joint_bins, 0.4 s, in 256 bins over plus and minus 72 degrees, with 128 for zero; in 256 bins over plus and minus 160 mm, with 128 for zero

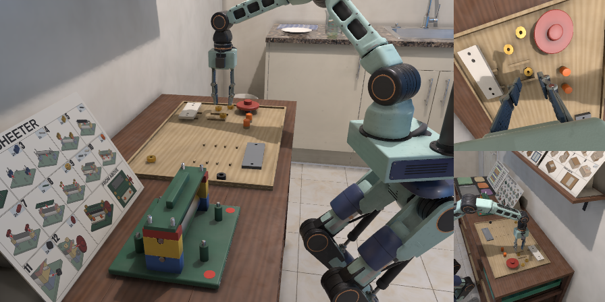R joints 59 44 32 75 -23 67 -99, 482 -379 87, 1 0 -100, -96 29 0, 44. Torso joints 240. Base. Camera 606 1023 548, -9 -90 -44, -99 10 -1

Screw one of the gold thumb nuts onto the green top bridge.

128 128 128 128 128 128 128 80 128 127 126 128
